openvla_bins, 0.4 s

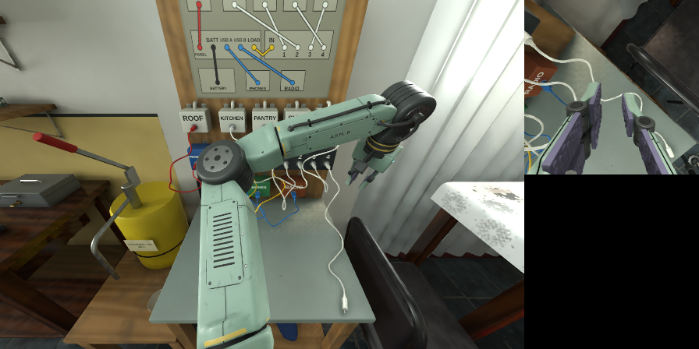R 289 19 526, 8 61 79, 66 56 -50, 23. Base. Head 0 33. Camera 578, 0 -84 -54

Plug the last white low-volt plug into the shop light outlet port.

122 158 112 102 200 175 48 128 128 128 128 128
